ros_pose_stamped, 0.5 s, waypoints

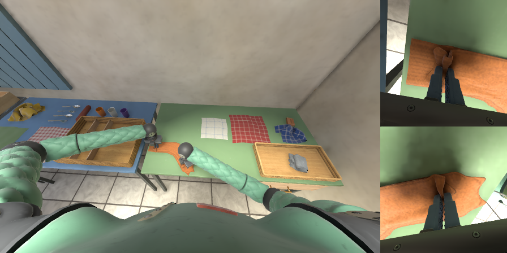R 466 27 817, 1 0 -100, -85 -53 -1, 5. L 603 255 818, 0 -1 -100, -2 -100 1, 7. Base. Head 0 52. Camera 136 3 1668, 61 0 -79, 0 -100 0
right_pose: {position: {x: 0.4656, y: 0.0270, z: 0.8171}, orientation: {x: -0.875, y: 0.484, z: -0.004, w: 0.002}}
right_gripper: {position: 0.0053}
left_pose: {position: {x: 0.6033, y: 0.2554, z: 0.8175}, orientation: {x: 1.000, y: -0.011, z: 0.000, w: 0.003}}
left_gripper: {position: 0.0071}
base: {forward: 0.0000, left: 0.0000, turn_left: 0.000}
head: {pan: 0.000, tilt: 0.907}

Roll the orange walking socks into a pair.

right_pose: {position: {x: 0.4537, y: 0.0193, z: 0.8144}, orientation: {x: -0.875, y: 0.484, z: -0.003, w: 0.001}}
right_gripper: {position: 0.0440}
left_pose: {position: {x: 0.6036, y: 0.2697, z: 0.8148}, orientation: {x: 1.000, y: -0.011, z: -0.001, w: 0.002}}
left_gripper: {position: 0.0442}
base: {forward: 0.0000, left: 0.0001, turn_left: 0.000}
